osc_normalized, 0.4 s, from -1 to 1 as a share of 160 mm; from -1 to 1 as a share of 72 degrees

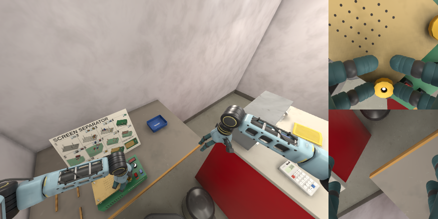R 418 -257 255, 0 0 -100, 0 100 0, 112, tips 19 -66 131, 19 66 131, -19 66 131, -19 -66 131. L 317 211 95, 2 9 -100, 96 -27 -1, 10, tips 19 14 107, 19 -13 106, -19 -16 109, -19 18 109. Base. Head 0 43. Camera 136 0 776, 73 0 -68, 0 -100 0

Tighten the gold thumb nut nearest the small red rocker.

[0.000, 0.000, 0.000, 0.000, 0.000, 0.000, -1.00, 0.000, 0.000, 0.000, 0.000, 0.000, 0.000, 0.000, 0.000, 0.000, 0.000, 0.000, 0.000, -0.002, -0.001, -0.001, 0.000, 0.000, 0.000, 0.64, 0.000, 0.031, 0.009, 0.000, -0.045, 0.017, 0.000, -0.051, 0.019, 0.000, 0.039, 0.011, 0.000, 0.000, 0.000, 0.000, 0.000]
